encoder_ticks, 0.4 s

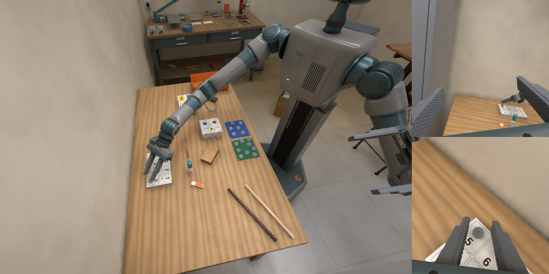R joints 52 20 -45 64 -146 53 17, 898 -188 70, 68 17 -71, 24 -97 0, 39. L joints -1 42 51 144 -90 69 18, 457 379 452, 86 -50 -7, -45 -82 34, 128. Torso joints 738. Base. Camera 932 338 864, -38 -53 -76, -80 61 -2
2643,2277,1531,2780,387,2655,2238,39,2036,2520,2633,3685,1020,2829,2258,128,738,0,0,2048

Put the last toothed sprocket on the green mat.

2639,2255,1525,2716,388,2605,2217,39,2036,2520,2634,3685,1020,2829,2258,128,738,0,0,2048
